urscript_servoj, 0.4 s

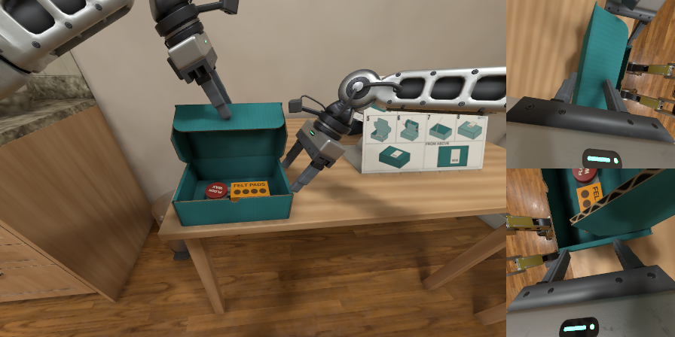R joints 120 52 -116 106 -52 62 135, 432 -139 871, 2 49 -87, 100 -4 0, 80. L joints 107 18 -72 72 107 -94 -32, 489 4 1019, 8 -41 -91, -99 3 -11, 50. Torso joints 232. Base. Head -7 36. Camera 125 -10 1121, 80 -10 -59, -12 -99 0
servoj([2.1008, 0.8991, -2.0299, 1.8442, -0.9122, 1.0793, 2.3518]) # right
rq_move(70) # right
servoj([1.8650, 0.3164, -1.2499, 1.2613, 1.8732, -1.6361, -0.5600]) # left
rq_move(139) # left
set_torso([0.232])
set_base([0.000, 0.000, 0.0000])
set_head([-0.1216, 0.6316])

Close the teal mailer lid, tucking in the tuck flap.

servoj([2.0886, 0.8877, -2.0450, 1.8477, -0.9337, 1.0648, 2.3577]) # right
servoj([1.8625, 0.4625, -1.3410, 1.7915, 1.6458, -1.4720, -0.2772]) # left
rq_move(158) # left
set_torso([0.231])
set_base([0.000, 0.000, 0.0001])
set_head([-0.1186, 0.6313])
